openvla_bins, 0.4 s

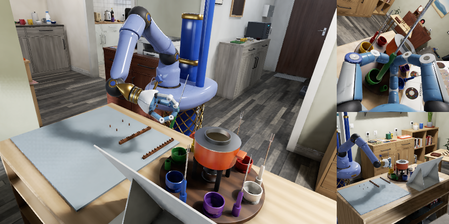R 34 2 758, 91 38 -14, -24 24 -94, 6, tips 0 -17 132, 8 6 130, -4 5 131. Base. Camera 531, 6 -90 -44

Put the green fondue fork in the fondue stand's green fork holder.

108 169 89 148 172 110 0 128 128 128 128 128 128 128 128 128 128 128 128
